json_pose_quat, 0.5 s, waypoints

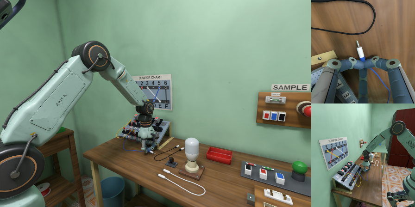R 476 -39 10, 2 1 -100, -68 73 -1, 0, tips 0 -5 133, 7 4 134, -6 4 134. Base. Camera -100 -491 418, 82 55 -19, 55 -84 -5
{"arm": {"position": [0.476, -0.039, 0.010], "rotation": [0.009, -0.364, 0.931, 0.000], "gripper": 0.000, "thumb": [0.000, -0.005, 0.133], "index": [0.007, 0.004, 0.134], "middle": [-0.006, 0.004, 0.134]}, "base": [0.000, 0.000, 0.000]}

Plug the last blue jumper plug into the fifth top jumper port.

{"arm": {"position": [0.476, -0.038, 0.043], "rotation": [0.010, -0.088, 0.995, 0.042], "gripper": 0.004, "thumb": [0.000, 0.008, 0.123], "index": [-0.011, -0.006, 0.118], "middle": [0.011, -0.007, 0.118]}}
